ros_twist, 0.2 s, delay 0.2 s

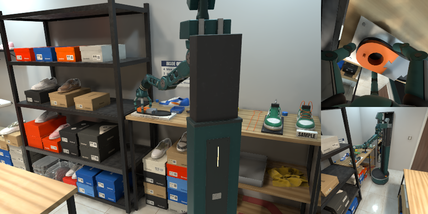R 662 220 45, 0 0 -100, -65 -76 0, 99, tips 0 -58 152, 50 29 152, -50 29 152. Base. Camera -1122 469 559, 94 -20 -27, -22 -97 -3

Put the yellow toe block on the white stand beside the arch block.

twist: {linear: {x: 0.000, y: 0.000, z: 0.032}, angular: {x: 0.00, y: 0.00, z: 0.00}}
gripper: {position: 0.100}
thumb: {thumb_x: 0.000, thumb_y: 0.000, thumb_z: 0.000}
index: {index_x: 0.000, index_y: 0.000, index_z: 0.000}
middle: {middle_x: 0.000, middle_y: 0.000, middle_z: 0.000}
cmd_vel: {linear: {x: 0.000, y: 0.000}, angular: {z: 0.00}}
